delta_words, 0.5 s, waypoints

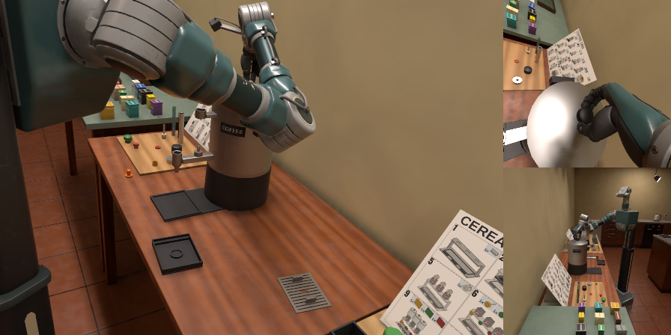R 23 287 1094, 2 100 1, 15 -1 99, 30, tips 15 23 124, 25 67 125, 6 68 125, -10 43 56, -22 41 51. Base. Camera 656, 5 45 89, 99 -12 0

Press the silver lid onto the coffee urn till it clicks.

R left 1 down 2 near 1 tipaway 0 open 24t500489500i500515499m500514499r500498504l500499504 B500500500
